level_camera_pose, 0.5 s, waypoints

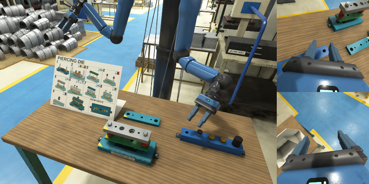R -507 297 1161, -58 69 -43, -60 0 80, 94. L 268 525 529, -58 65 -50, -66 0 75, 42. Base. Camera 650, 1 57 82, 100 -3 0
R373574540442569457440500580094 L567631382442565450434500575042 B500500500

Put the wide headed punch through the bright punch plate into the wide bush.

L579634384444564448432500574045
